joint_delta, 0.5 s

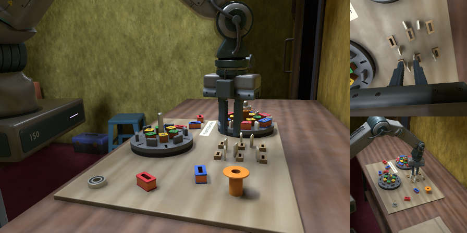R joints 16 48 14 85 -13 50 -60, 643 -76 873, -1 0 -100, 88 -47 -1, 19. Torso joints 517. Camera 579 -613 1042, -10 96 -25, 99 9 -5

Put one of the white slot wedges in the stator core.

R498523500468494506487500
